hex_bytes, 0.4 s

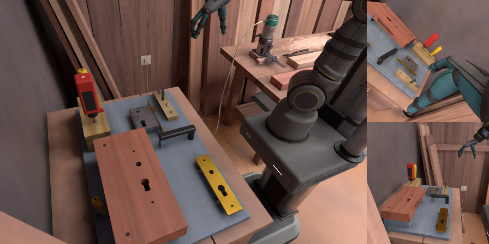R 99 281 686, 0 100 0, -92 0 -40, 81, tips 13 -10 103, 18 89 104, 3 90 105. Base. Camera 1420, 5 69 72, 100 -7 0

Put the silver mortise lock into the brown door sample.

7F6806804800800800000800800800800800800800800800A9C4CD805
